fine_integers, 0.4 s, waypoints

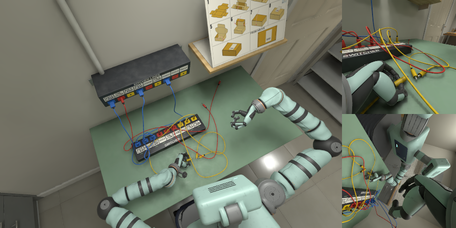R 464 -250 1077, 55 67 -50, -77 64 0, 13, tips 14 21 90, 15 57 92, 5 37 62. L 429 -37 809, -23 -70 -67, -95 31 0, 2, tips 15 -28 90, 16 -47 91, 5 -38 56. Base. Camera 256 128 1806, 43 -17 -88, -43 -90 -3
46374,-25014,107654,-9093,19378,5252,1316,1437,2138,9039,1452,5732,9153,521,3696,6206,42895,-3659,80852,14062,-19350,6200,207,1524,-2772,8977,1561,-4672,9060,536,-3805,5572,0,0,0

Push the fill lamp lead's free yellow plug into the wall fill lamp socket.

46385,-25022,107643,-9097,19380,5248,1312,1452,2156,9039,1454,5802,9154,522,3699,6218,43004,-3365,81008,14058,-19343,6201,0,1628,-3956,8405,1791,-3752,8516,537,-3808,5340,3,1,-1
